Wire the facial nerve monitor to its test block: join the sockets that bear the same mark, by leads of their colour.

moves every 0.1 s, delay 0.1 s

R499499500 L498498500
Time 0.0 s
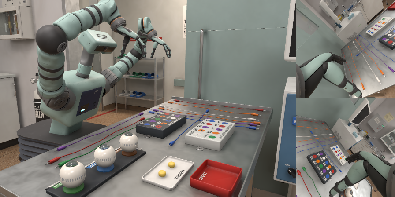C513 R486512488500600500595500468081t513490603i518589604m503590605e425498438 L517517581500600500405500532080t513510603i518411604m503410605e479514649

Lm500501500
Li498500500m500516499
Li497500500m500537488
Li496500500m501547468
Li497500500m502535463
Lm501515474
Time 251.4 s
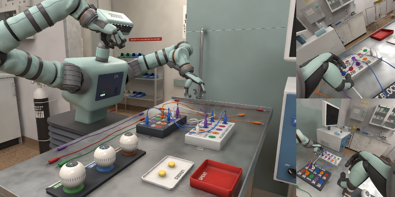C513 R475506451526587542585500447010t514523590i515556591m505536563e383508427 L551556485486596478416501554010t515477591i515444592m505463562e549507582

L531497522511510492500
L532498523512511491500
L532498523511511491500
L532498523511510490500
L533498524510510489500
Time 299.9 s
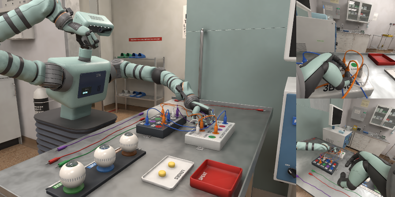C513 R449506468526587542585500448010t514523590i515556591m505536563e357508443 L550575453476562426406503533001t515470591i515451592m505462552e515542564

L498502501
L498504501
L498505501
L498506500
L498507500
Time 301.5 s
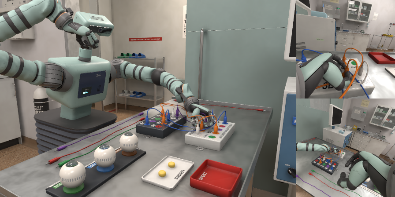C513 R449506467526587542585500447010t514523590i515556591m505536563e357508443 L550577453476562426406503533007t515475590i515446591m505463561e515543564

L503482515t499502500i499498500
L503474519t500502500i500499500
L503466520t500501500e511479517
L501460520502500499500
L492466523508501498500
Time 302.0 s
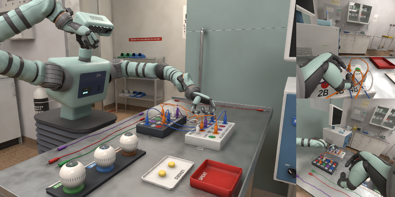C513 R449506468526587542585500448010t514523590i515556591m505536563e357508443 L552561463477565427406503533010t514477590i515444591m505463563e521533574

L482476527513502496500
L478486528516503495500
L476494526517503495500
L475498526518503494500
L474498527518503494500e497476507
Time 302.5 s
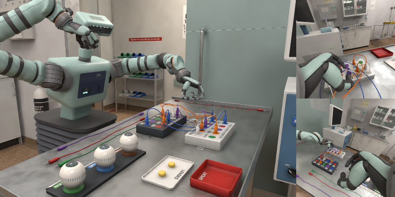C513 R449506468526587542585500448010t514523590i515556591m505536563e357508443 L542556476482583448407503537010t514477590i515444591m505463563e523520583

L472498528517502494500e496476507
L472498529517502494500e495477506
L471499530518503494500
L470499530518503494500
L470498531517503493500
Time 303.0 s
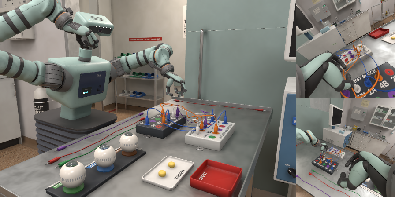C513 R449506468526587542585500448010t514523590i515556591m505536563e357508443 L527556493491597477409502542010t514477590i515444591m505463563e520507587

L470498531517503493500
L469499531517502493500
L469501531517502493500
L469504531517503493500
L469506531517503493500
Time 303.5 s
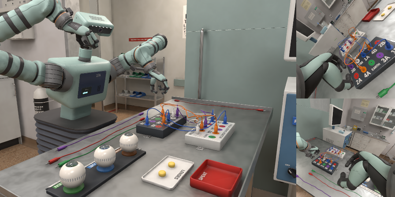C513 R449506468526587542585500448010t514523590i515556591m505536563e357508443 L509558513507599510412502548010t514477590i515444591m505463563e514494587

L469510531517502492500
L469516531517502492500
L470523530517502492500
L473528528515502493500
L478529523512502494500
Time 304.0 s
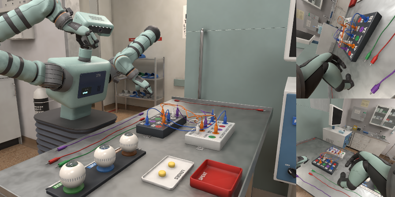C513 R449506468526587542585500448010t514523590i515556591m505536563e357508443 L494569529523590537414501551010t514477590i515444591m505463563e503486575

L484527517509501496500
L490521511506501498500
L494515507503501499500
L497507504
hold
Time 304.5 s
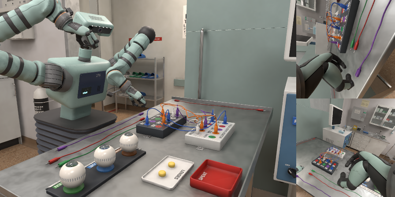C513 R449506468526587542585500448010t514523590i515556591m505536563e358508443 L491578533527586543415500553010t514477590i515444591m505463563e498488565

hold
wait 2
L500499501
L501499500
hold
hold
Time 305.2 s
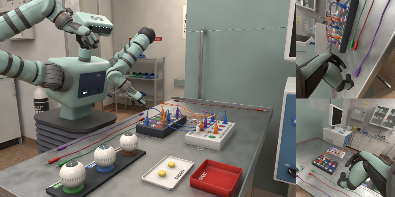C513 R449506468526587542585500448010t514523590i515556591m505536563e357508443 L491578533527586543415500553010t514477590i515444591m505463563e498489565

hold
L500502502503500498500
L500506503506500496500e496507487
L500510503508500495500
L501514504509500494500
L501516504509500494500
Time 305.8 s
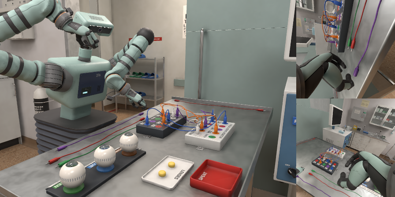C513 R449506468526587542585500448010t514523590i515556591m505536563e357508443 L491582534532580551415500553010t514477590i515444591m505463563e494492557

L500515503507500496500
L500512502504500498500
L500508502
L500504502
hold
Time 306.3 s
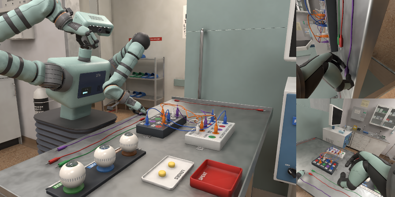C513 R449506468526587542585500448010t514523590i515556591m505536563e357508443 L492589535536573558415500553010t514477590i515444591m505463563e491497551

L499500501500500500500i500500501
Lt501499501i500501501
Lt501495499i501505499m500500499
L500501502t502489496i502510496m500500497
L500501502t502486494i503513494
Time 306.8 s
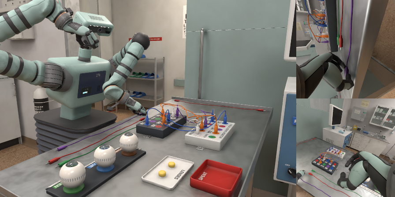C513 R449506468526587542585500448010t514523590i515556591m505536563e357508443 L492589535536573558415500553007t514474590i515446591m505463562e491497551

Lt501491497i501508497m500500497
Lt501494498i501506498m500500497
Lt501489495i501510495
Lt502487493i502513493m500500497
Lt503485492i503515492
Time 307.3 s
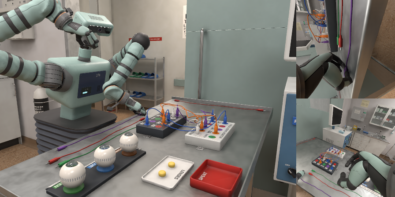C513 R449506468526587542585500448010t514523590i515556591m505536563e357508443 L492589535536573558415500553001t514470589i516450590m506463557e491497551

Lt503484491m500500497
Li502516491
Lm500500498
L500499502
L500490502497500502500
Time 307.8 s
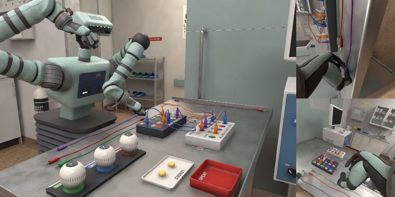C513 R449506468526587542585500448010t514523590i515556591m505536563e357508443 L492589535536573558415500553001t514470589i516450590m506463554e491497551

L501479500493500504500e512487520
L502470497490500506500t502485491i503514491m500499499e518482531
L504464493487499507500t502483490i503516490e520481538
L506463489486499508500
L508464486485500509500
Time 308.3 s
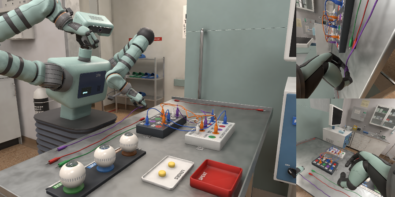C513 R449506468526587542585500448010t514523590i515556591m505536563e357508443 L493573531526587542415500552001t515470590i516450591m506462553e500487568

L508467483484500510500
L508469482484499510500
L509472481483499509500
L510475480483500509500
L510479479484500509500
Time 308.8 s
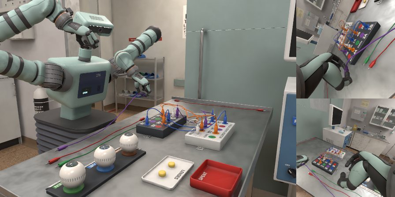C513 R449506468526587542585500448010t514523590i515556591m505536563e357508443 L497559520510598516414500551001t514470590i516450591m506462553e509488586

L510482479484499509500
L510485478483499509500
L511488478483500509500
L511492477483500509500
L511494477483499509500
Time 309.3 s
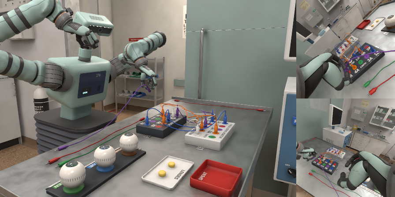C513 R449506468526587542585500448010t514523590i515556591m505536563e357508443 L503551506492599486414500551001t514470590i516450591m506462553e516496593

L511497476483499509500
L510500475483500509500
L510504475483500509500
L510509476483500510500
L509516478482500510500
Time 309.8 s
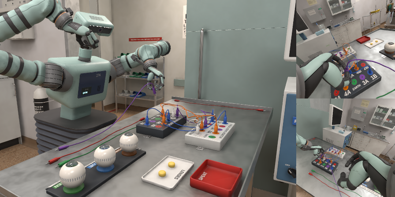C513 R449506468526587542585500447010t514523590i515556591m505536563e357508443 L508551491476587457413500550001t514470590i516450591m506462553e522510593

L508523480483499509500
L505529486486499507500
L502531491489500506500
L501526496492500504500
L500518500495500502500t502485492i502514492
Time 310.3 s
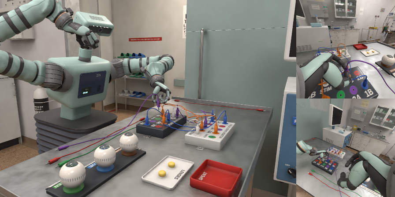C513 R449506468526587542585500448010t514523590i515556591m505536563e357508443 L512565481464569437413500549001t514470590i516450591m506462553e527530592

L498509501t502490495i501510495m500500499
Lt502492496i501509496
Lt502491496
hold
hold
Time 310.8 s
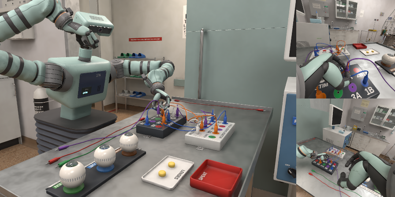C513 R449506468526587542585500448010t514523590i515556591m505536563e357508443 L511569481464567435413500549001t514470590i516451592m506462552e527533593

hold
L497500501
L493501500501500499500
L488503500501500498500
L486504499501500498500
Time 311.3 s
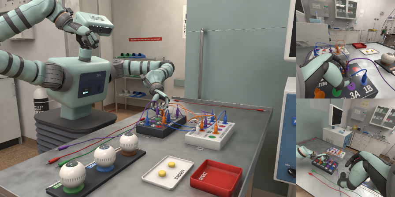C513 R449506468526587542585500448010t514523590i515556591m505536563e357508443 L509570481465568436413501549001t514470591i516451592m506462552e526534591

L489505499
L493505500
L496506501
L498505502
L499504502
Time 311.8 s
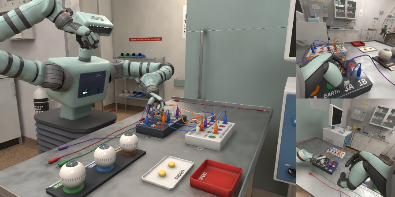C513 R449506468526587542585500448010t514523590i515556591m505536563e357508443 L505573480465569436413502549001t514470591i516451592m506462552e526537589

L500504501
Lt501490495i501510495m500500501
Lt502488493i502512493
Lt502486492i503513492
Lt502484491i503515491
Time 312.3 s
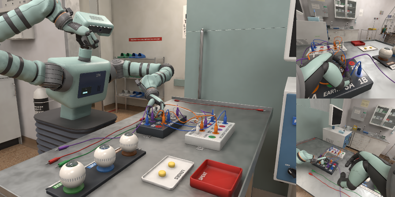C513 R449506468526587542585500448010t514523590i515556591m505536563e357508443 L506575480465569436413502549001t515470590i515450592m506462553e526538589

Lt502483489i504516489
L499499501t502485491i503515491
L499500501t501488493i502512493
L499501501
hold
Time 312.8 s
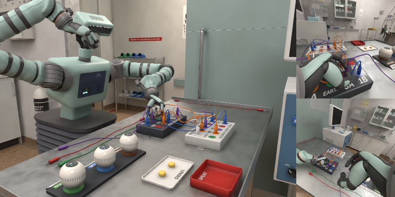C513 R449506468526587542585500448010t514523590i515556591m505536563e357508443 L505575480465569436413502549000t515470590i522452592m506462553e526539589

L500499500500500499500t502485492i496512492
Lt502482489i495513491
Lt503479487i498516488
Lt505477484i502520484
L500502501t506475481i504523481
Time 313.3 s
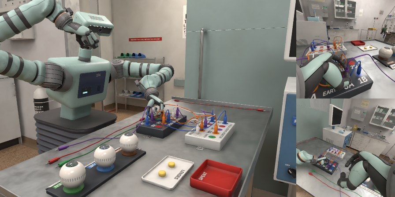C513 R449506468526587542585500448010t514523590i515556591m505536563e357508443 L505575480466569436413502549001t513470591i516451592m506462553e526539589

L501504501
L501505501
L500506500t506474481
L500507500
L500507501
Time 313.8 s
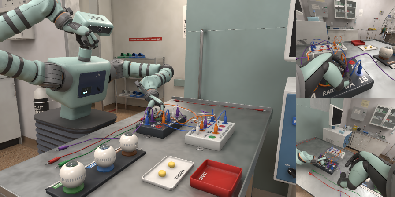C513 R449506468526587542585500448010t514523590i515556591m505536563e357508443 L506577480466569436413502549001t514470591i516451592m506462553e526540589

L499506500
L499507500e499503498
L499507500e499502498
hold
hold
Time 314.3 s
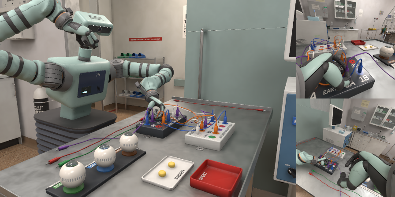C513 R449506468526587542585500448010t514523590i515556591m505536563e357508443 L506577480466569436413503549001t515470591i516451592m506462553e526540589

hold
L499503500t504475482i505522482
L499500500t502484490i503515490m500501503
Lt500498497i500502497m500500506
L499499500t500505500i499495499m500501508
L500495503t500506500i499494500m500502505
